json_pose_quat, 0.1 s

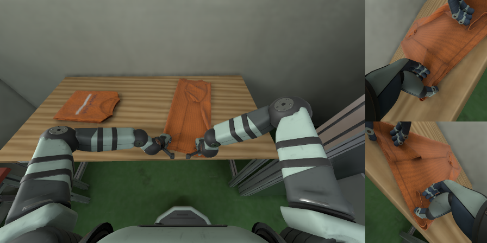R 455 -86 17, -7 -1 -100, 99 9 -7, 36, tips 13 16 104, 17 63 105, 3 64 106, -11 64 102. L 485 83 15, 3 -2 -100, -96 27 -4, 35, tips 13 -16 104, 18 -63 106, 3 -63 105, -11 -64 102. Base. Head 0 52. Camera 129 1 687, 61 0 -79, 0 -100 0
{"right": {"position": [0.455, -0.086, 0.017], "rotation": [0.024, -0.674, -0.738, 0.027], "gripper": 0.036, "thumb": [0.013, 0.016, 0.104], "index": [0.017, 0.063, 0.105], "middle": [0.003, 0.064, 0.106], "ring": [-0.011, 0.064, 0.102]}, "left": {"position": [0.485, 0.083, 0.015], "rotation": [0.008, -0.603, 0.798, -0.019], "gripper": 0.035, "thumb": [0.013, -0.016, 0.104], "index": [0.018, -0.063, 0.106], "middle": [0.003, -0.063, 0.105], "ring": [-0.011, -0.064, 0.102]}, "base": [0.000, 0.000, 0.000], "head": [-0.001, 0.906]}

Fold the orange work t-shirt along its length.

{"right": {"position": [0.449, -0.087, 0.015], "rotation": [0.026, -0.674, -0.738, 0.030], "gripper": 0.034, "thumb": [0.013, 0.015, 0.104], "index": [0.017, 0.062, 0.105], "middle": [0.003, 0.063, 0.106]}, "left": {"position": [0.485, 0.084, 0.013], "rotation": [0.007, -0.602, 0.798, -0.016], "thumb": [0.013, -0.015, 0.104], "middle": [0.003, -0.064, 0.105]}, "head": [0.002, 0.907]}
